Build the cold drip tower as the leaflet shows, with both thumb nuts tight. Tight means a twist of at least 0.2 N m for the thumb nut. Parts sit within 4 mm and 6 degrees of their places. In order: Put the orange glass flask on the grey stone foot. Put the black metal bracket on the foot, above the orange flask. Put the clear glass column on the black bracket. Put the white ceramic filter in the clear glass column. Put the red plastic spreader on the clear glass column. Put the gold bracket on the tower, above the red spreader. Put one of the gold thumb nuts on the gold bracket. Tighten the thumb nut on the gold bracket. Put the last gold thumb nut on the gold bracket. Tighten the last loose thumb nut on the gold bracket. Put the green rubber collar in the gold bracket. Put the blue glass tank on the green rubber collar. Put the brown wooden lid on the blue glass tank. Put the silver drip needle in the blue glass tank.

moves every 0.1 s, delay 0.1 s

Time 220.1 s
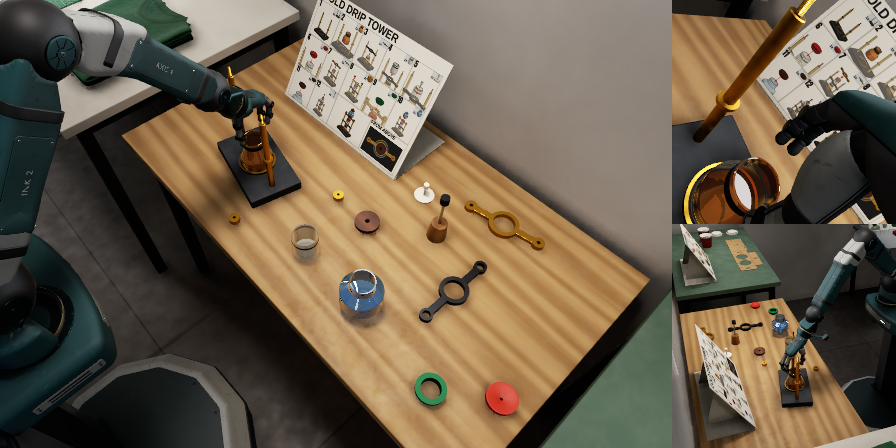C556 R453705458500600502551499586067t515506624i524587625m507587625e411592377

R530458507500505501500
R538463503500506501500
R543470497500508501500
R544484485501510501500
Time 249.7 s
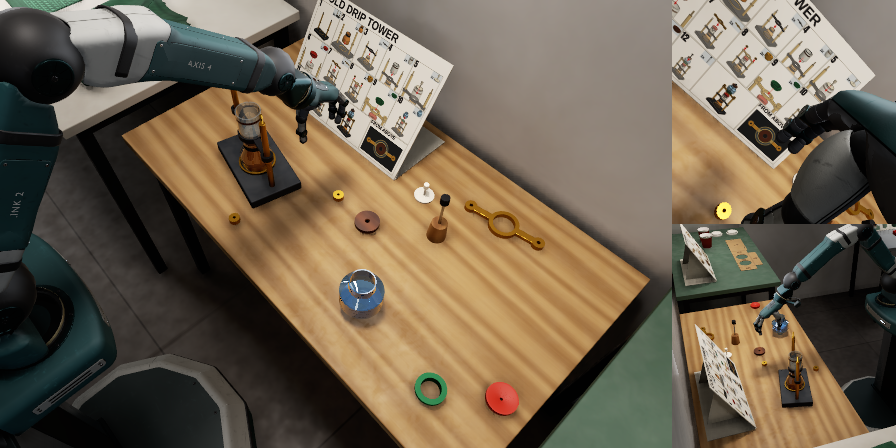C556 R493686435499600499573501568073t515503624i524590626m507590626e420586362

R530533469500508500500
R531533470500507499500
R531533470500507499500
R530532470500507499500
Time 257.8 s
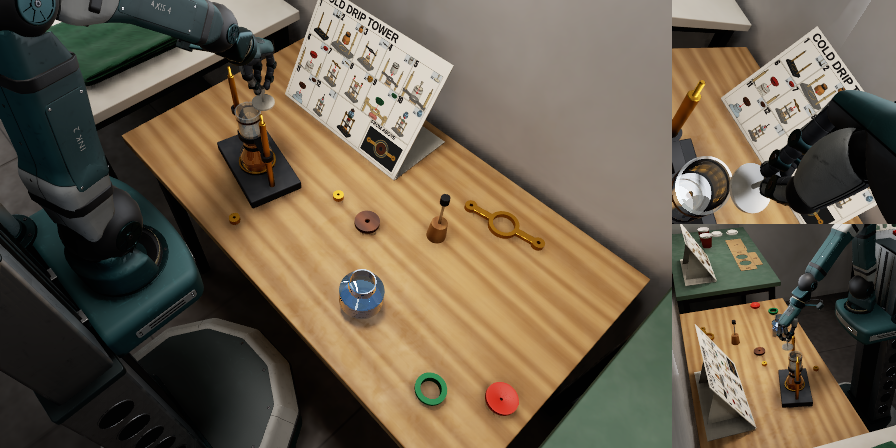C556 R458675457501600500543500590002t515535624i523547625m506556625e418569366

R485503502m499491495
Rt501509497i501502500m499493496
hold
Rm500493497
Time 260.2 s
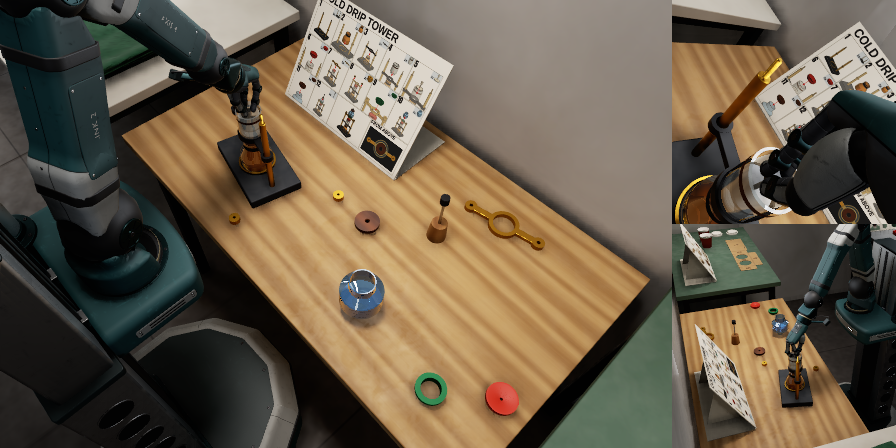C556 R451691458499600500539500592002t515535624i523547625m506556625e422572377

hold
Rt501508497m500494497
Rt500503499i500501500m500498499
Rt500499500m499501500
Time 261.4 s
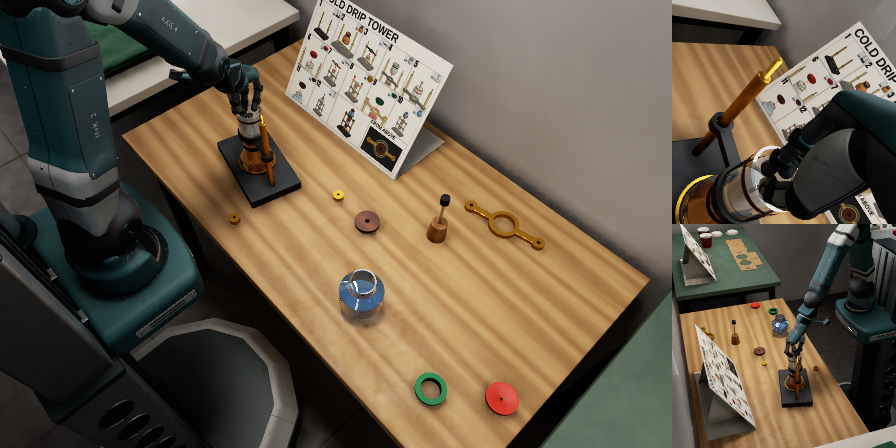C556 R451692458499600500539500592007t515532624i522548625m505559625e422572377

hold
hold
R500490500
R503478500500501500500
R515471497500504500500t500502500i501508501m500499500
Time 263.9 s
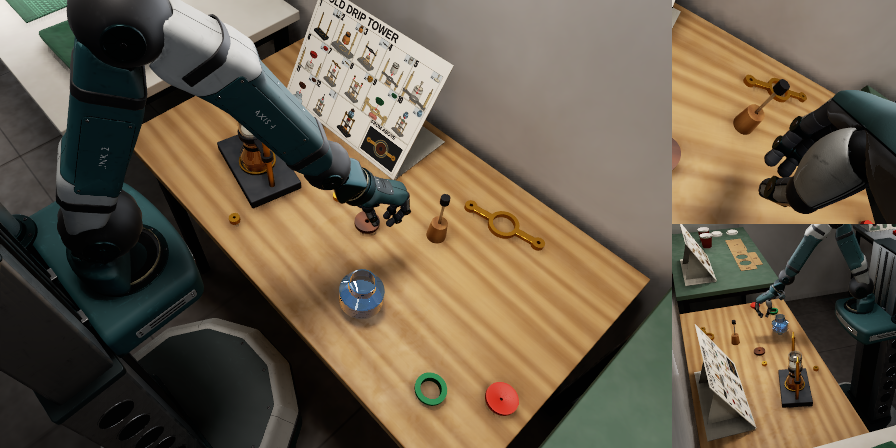C556 R524700388499600501597500523011t515534625i524559625m506559625e446575365

R532515454500511499500
R532515454499511500500
R532515454499510500500
R532516454499510499500
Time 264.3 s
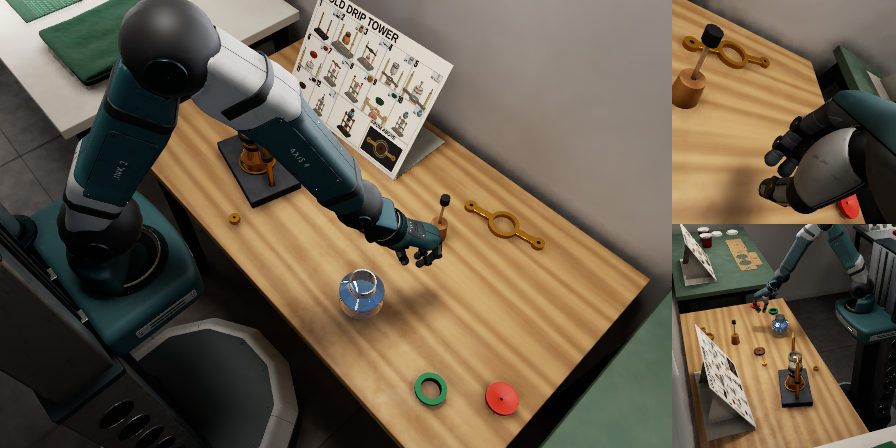C556 R538707369499600501600501506011t515534625i524559625m506559625e458581360

R531516454500509499500
R531515455500509499500
R531515455500508499500
R531516455499508499500
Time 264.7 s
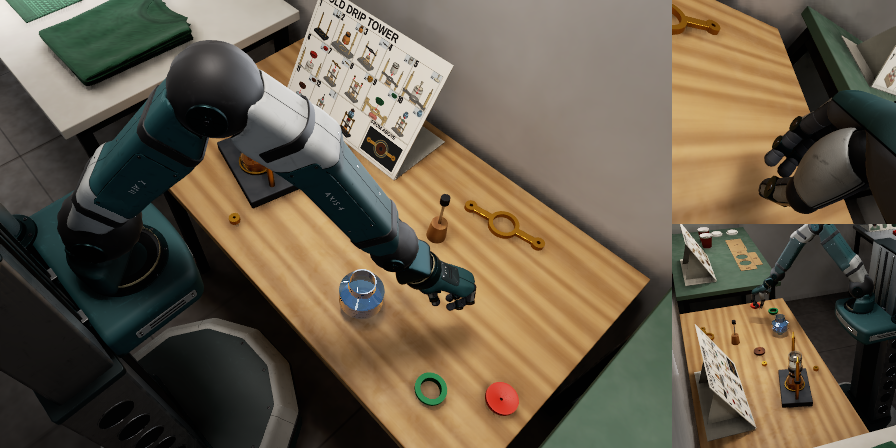C556 R551713351500600501600500492011t515534625i524559625m506559625e468589353

R531516456499507500500
R531515456499507500500
R530515456500507499500
R529515458500506499500
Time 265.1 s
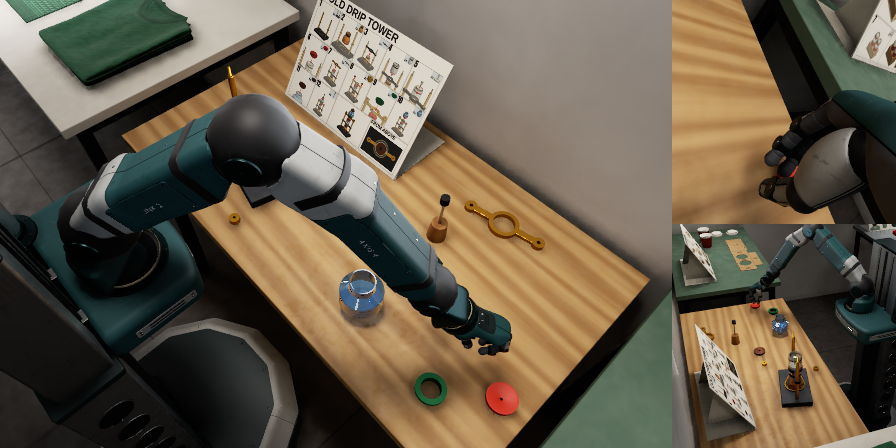C556 R565720332499600501598501482011t515534625i524559625m506559625e478599345

R527514462499505499500
R520511471499504499500
R513507480
R506503490500501499500
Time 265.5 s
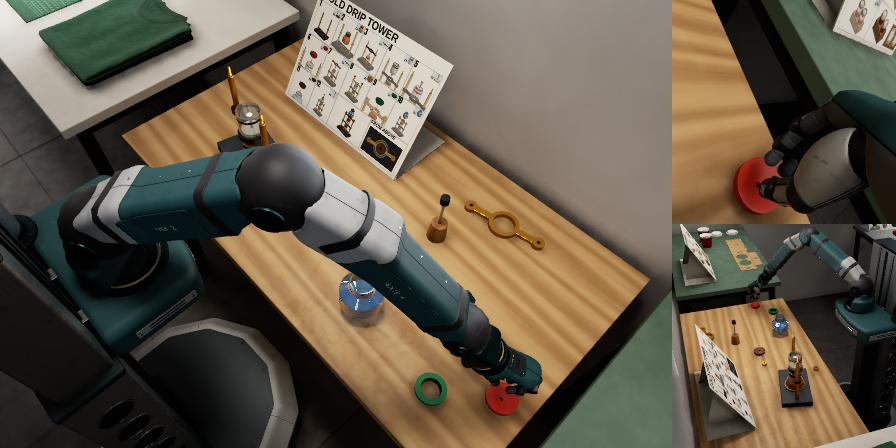C556 R575725318500600500597500475011t515534625i524559625m506559625e484610338

R502501496
hold
R499500499500500500500
Rt500495500i500506500m500505500
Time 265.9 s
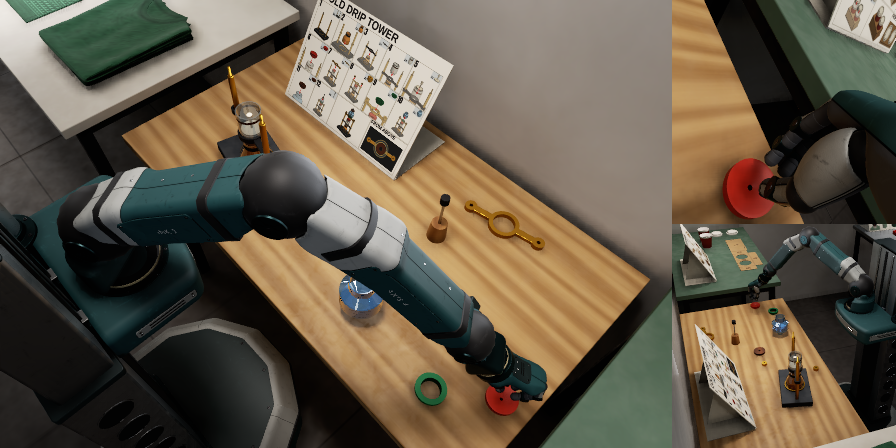C556 R576725316500600500597500474011t515534625i524559625m506559625e485612337

R500500500t500483500i500518500m500517500
Rt500472499i500527500m500523500
Rt500472500i500527500m500527500
Rm500519500
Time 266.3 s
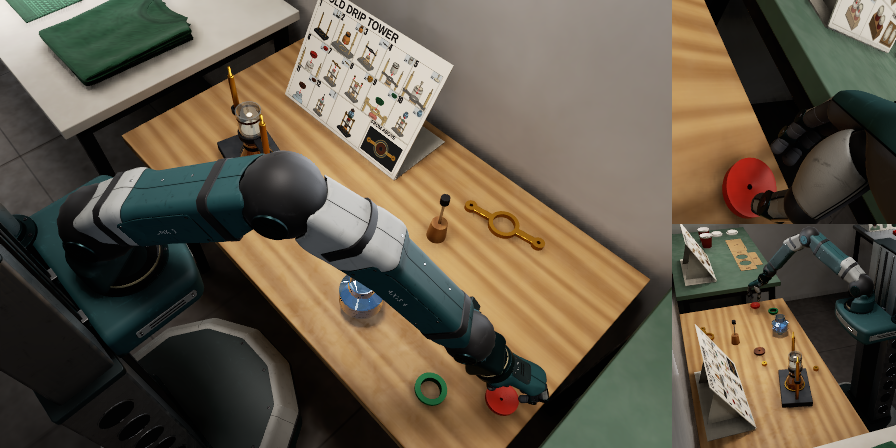C556 R576725316500600500597500474049t515515625i524580626m506578626e485612337

hold
hold
hold
R500502500
R500509500
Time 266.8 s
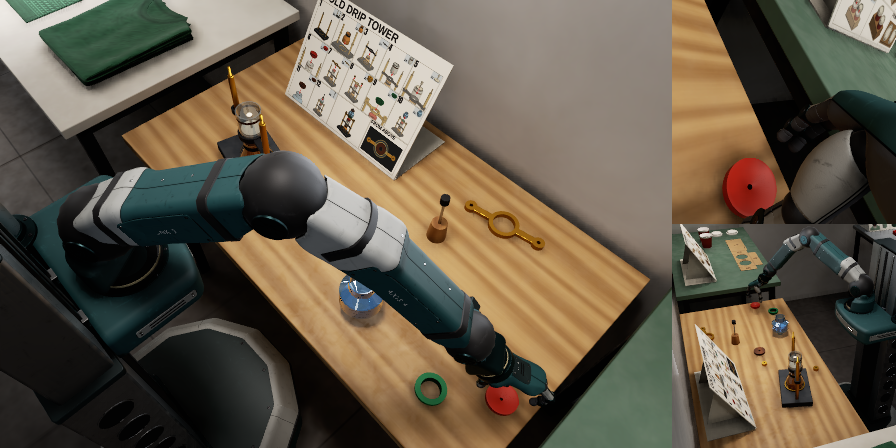C556 R576725316500600500597500474077t515501625i524592625m506592626e485612337

R500516499
R501518499
R501517499
R500516500
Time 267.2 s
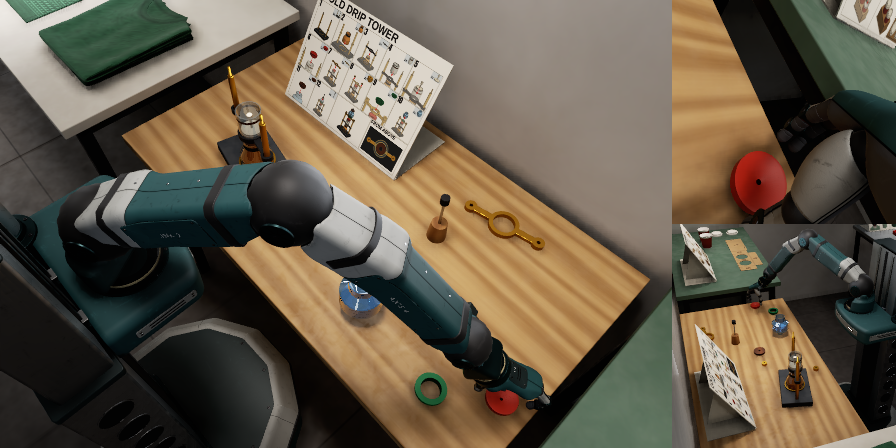C556 R576731316500600500597500474077t515501625i524592625m506592626e487616336

R500514500
R500507500
R500502500
hold
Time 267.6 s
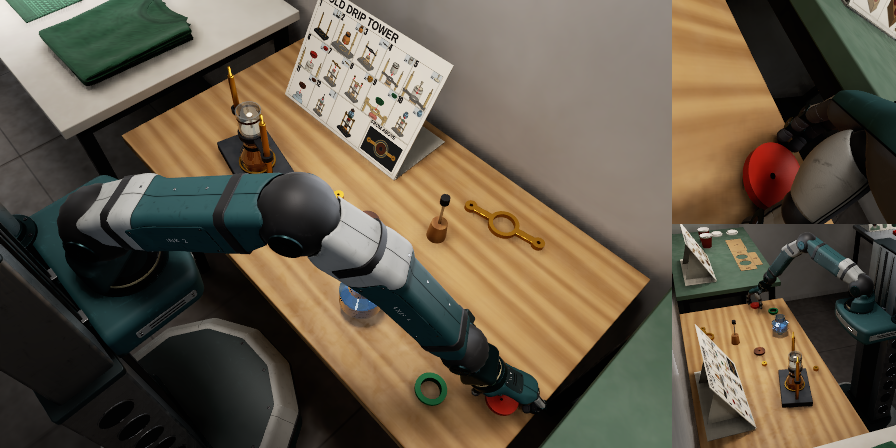C556 R576737316500600500597500474077t515501625i524592625m506592626e489620335

hold
Rt501510500i500488500m500488500
hold
Rt500509500i500488500m500488500
Rt500509500i500495500
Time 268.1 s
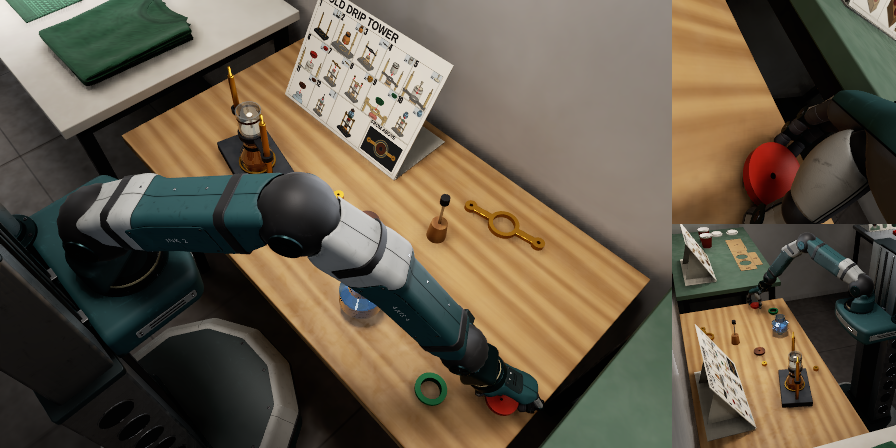C556 R576737316500600500597500474058t516509625i524582625m506582626e489620335

Rt500498500i500499500m500499500
Rt500503500i500498500m500498499
Rt500508499i499496499m500495498
Rt501512499i499494500
Ri499495499m500495499
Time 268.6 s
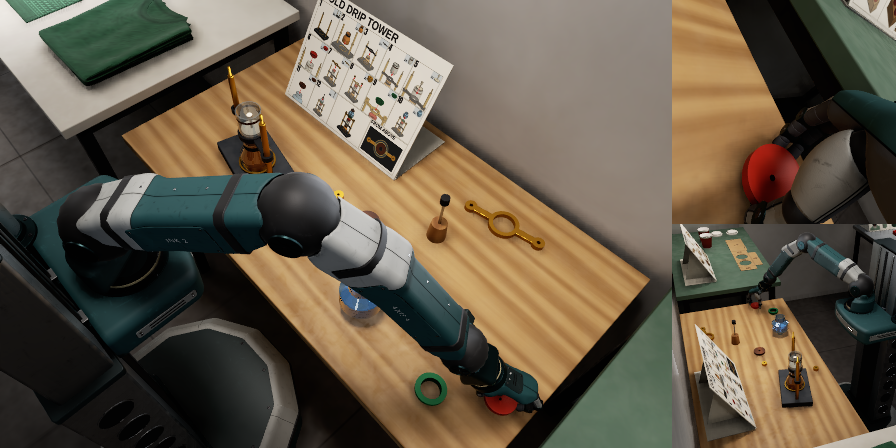C556 R576737316500600500597500474054t515510625i524579625m506579625e489620335

Rt501513498i500492499m500492499
hold
hold
Rt500514499
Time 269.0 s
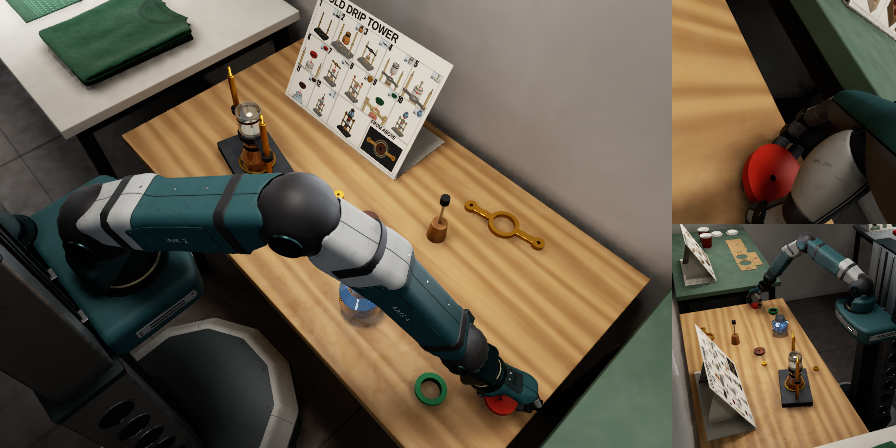C556 R576737316500600500597500474052t515511624i524578625m506578625e489620336

R499494501
R499484501
R494476508500499500500
R485471520500497500500
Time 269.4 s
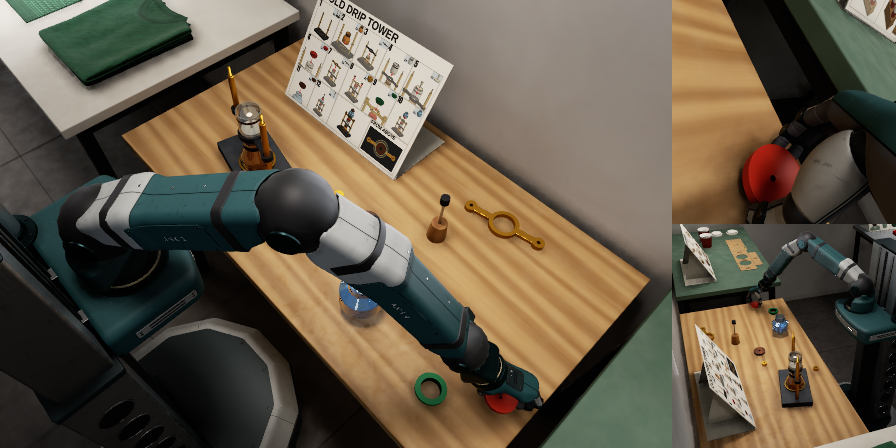C556 R576733316500600500597500474052t515511624i524577625m506578625e488618336

R477472531500495500500
R473476538500494500500
R471480540500494501500
R470482541500494501500
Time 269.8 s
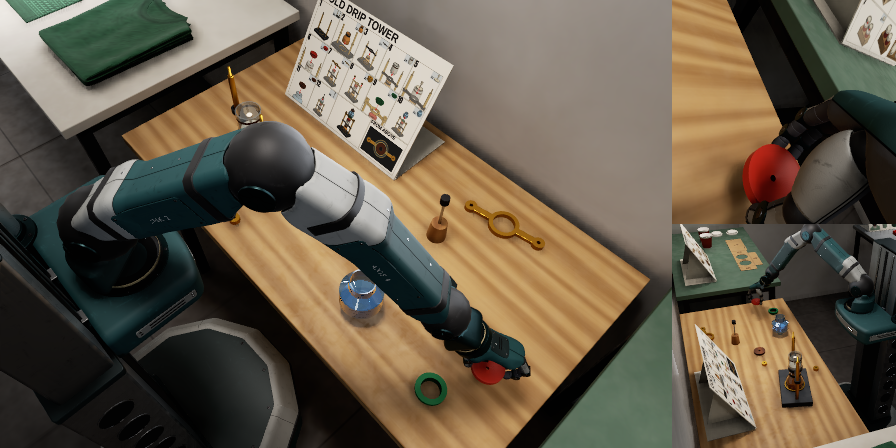C556 R567722328501600500598499480052t515511624i524577625m506578625e481604342

R469482542500493501500
R470482542500493501500t502514499
R470483543501493501500
R470483543501492501500
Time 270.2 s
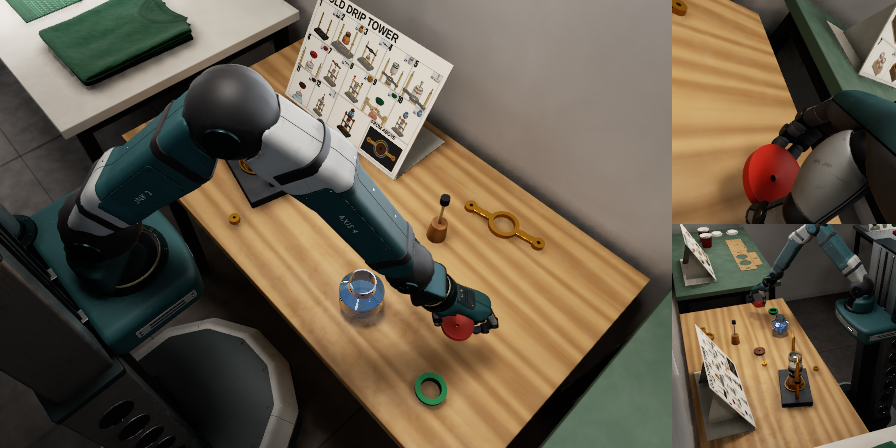C556 R554714345501600500600499490052t515511624i524577625m506578625e471592350

R470482543500491501500
R470482543500491501500
R470482543500491500500
R470482543500490500500
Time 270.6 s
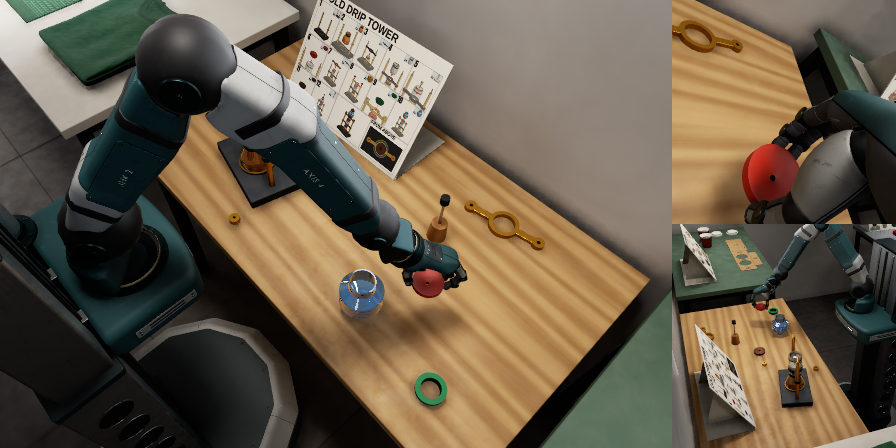C556 R541706363500600500600500503052t516511624i524577625m506578625e460583357

R469482544500490501500
R469483544501489501500
R469483544500489501500
R469482544500488501500
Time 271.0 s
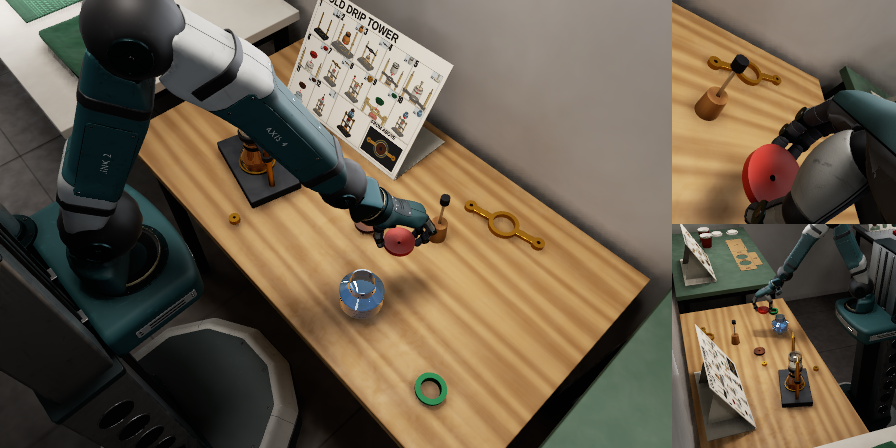C556 R528698380501600500598499518052t516511624i524577625m506578625e448576362

R469482544501488501500
R469482544501488501500
R469482545501487501500
R469482545501487501500
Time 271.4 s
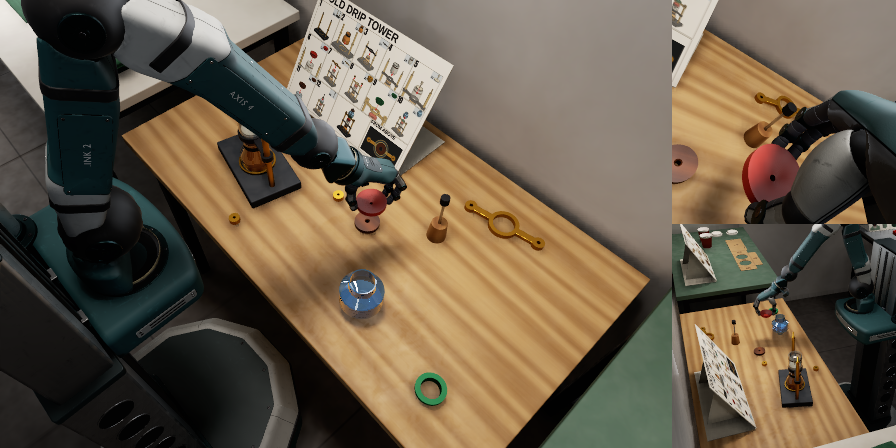C556 R515691398500600500594500535052t516511624i524577625m506578625e435572364

R469482545501487500500
R468482545500486500500
R467482545500486501500
R468482545501487501500
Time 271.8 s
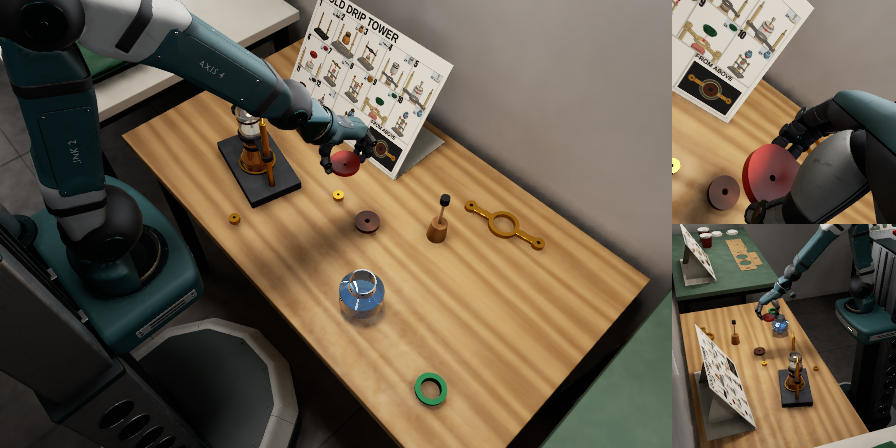C556 R503683415501600500585500553052t516511624i524577625m506578625e426570364

R468481545501487501500
R467481544500486501500
R467482544500486500500
R467482544501487500500
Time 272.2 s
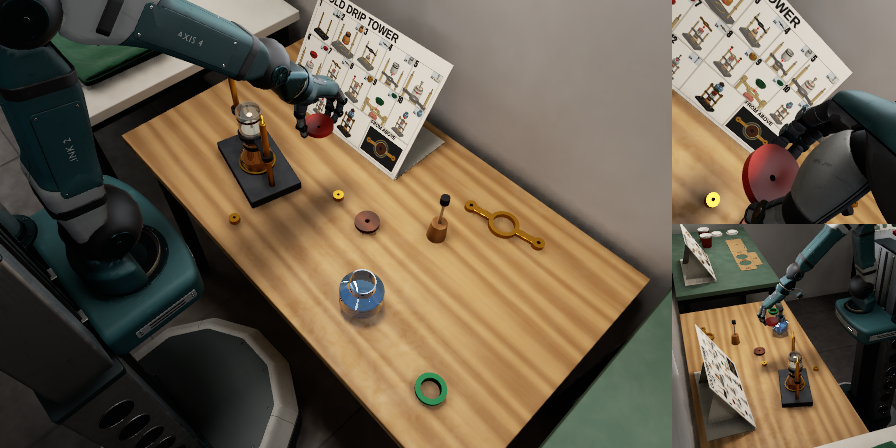C556 R490675433500600499572500569052t516511624i524577625m506578625e420569363

R464485544501487501500
R461490541501487501500
R458501535501487501500
R455515525500488501500
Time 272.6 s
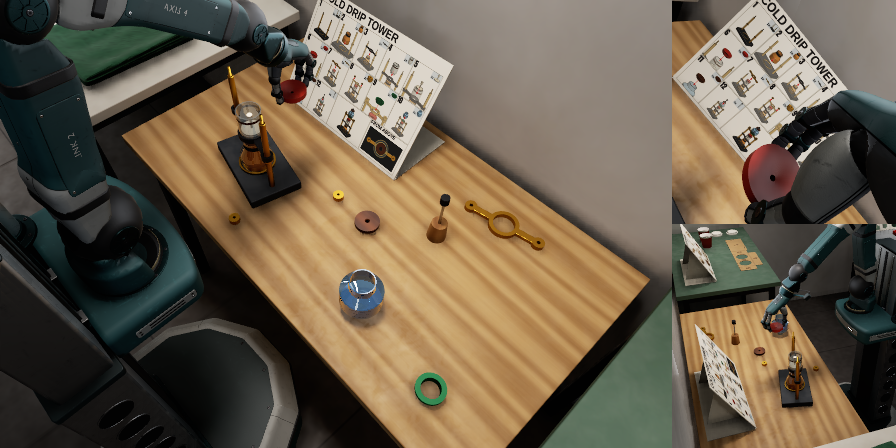C556 R476669450501600500557500582052t516511624i524577625m506578625e419569364

R455525516500489501500
R458529508501491501500
R465528503501493501500
R475521502501495500500
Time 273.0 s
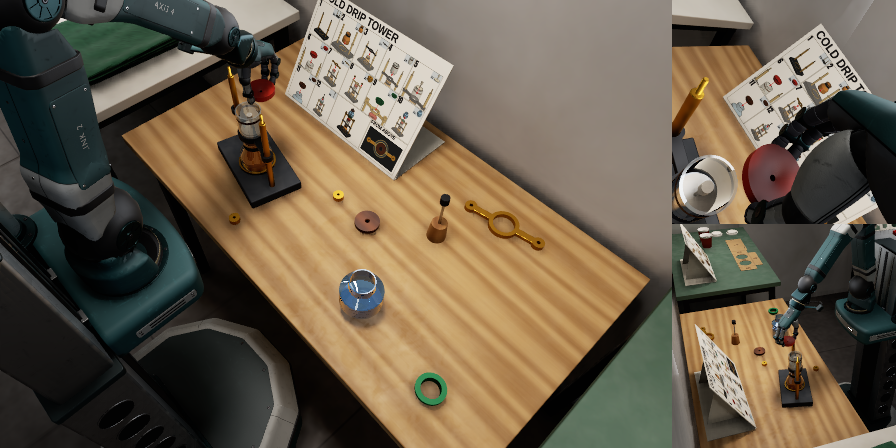C556 R458678457500600500543500590052t516511624i524577625m506578625e419569368

R485512502500497500500
R492505501
hold
R499500501500500500500
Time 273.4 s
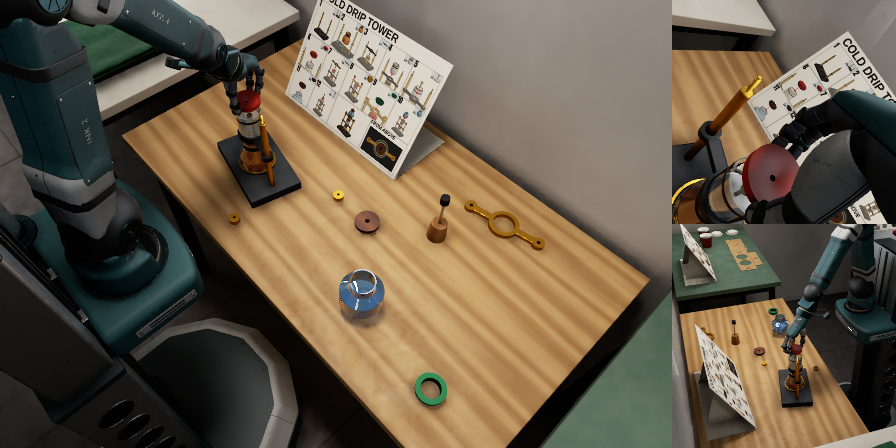C556 R452684458500600500539500592052t516511624i524577625m506578625e420570371

hold
R499502500
R499506500
R500509501
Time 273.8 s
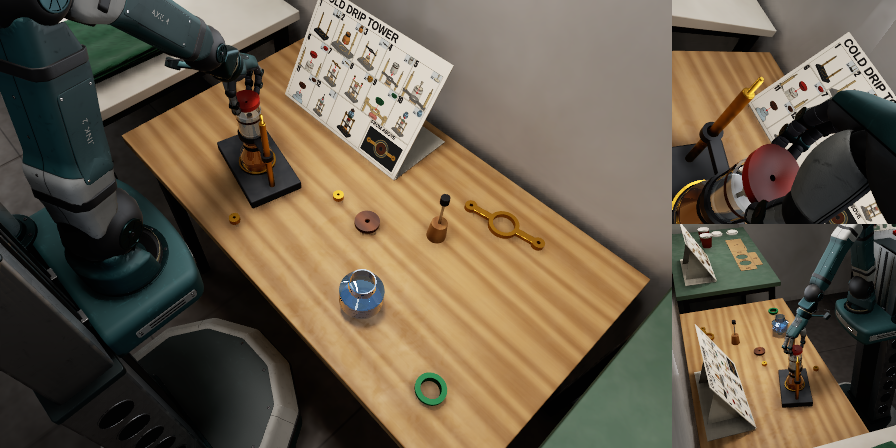C556 R451685458500600500539500592052t516511624i524577625m506578625e420570372

R500509501
R500508500500500500500
R500507499
R500505500
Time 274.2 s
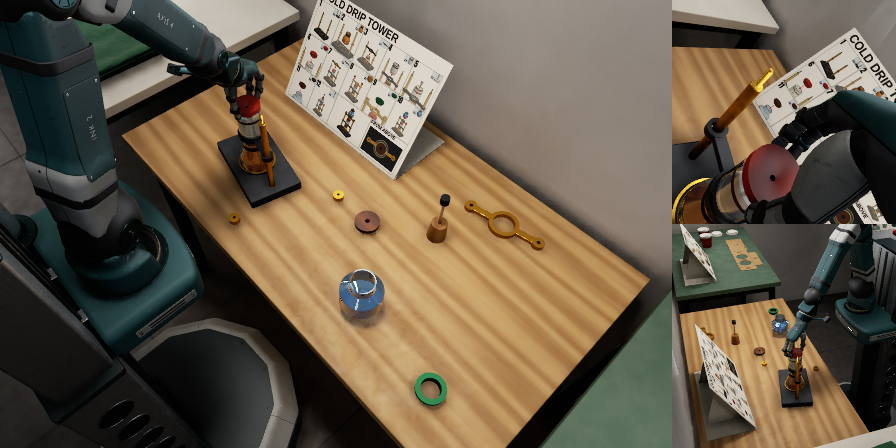C556 R451688458500600500539500592052t516511624i524577625m506578625e421571375

R500503500
hold
hold
Rt500510499i499495499m500495499
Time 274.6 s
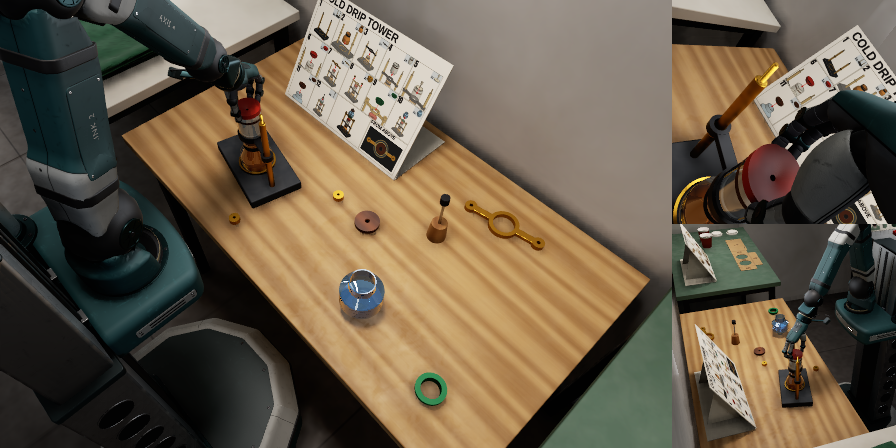C556 R451690458500600500539500592052t516511624i524577625m506578625e421571376

Rt500503500i500498500m500498500
Rt500499500i500501500m500501500
Rt500497500i500503500m500503500
Rt500495500i500505500m500505500
Rt500490500i500513500m500512500
Rt500494500i499510500m500510500
Rt499498500m500506500
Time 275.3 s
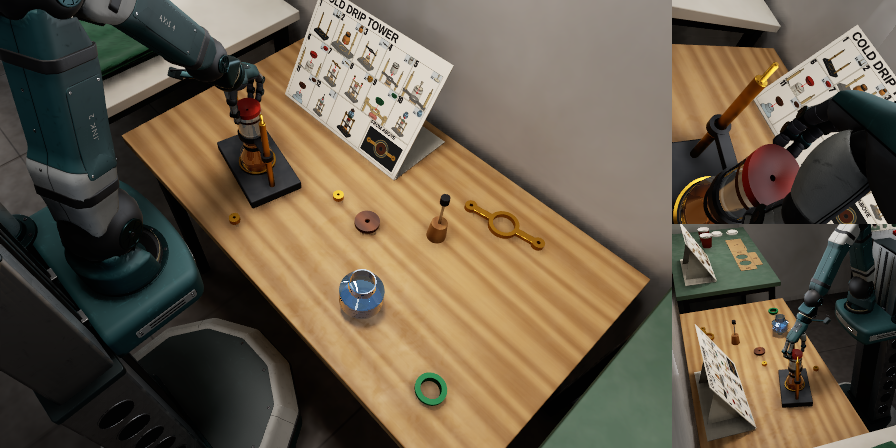C556 R451690458500600500539500592064t516505625i525584625m506584625e421571376

hold
hold
R500489500
R503478502
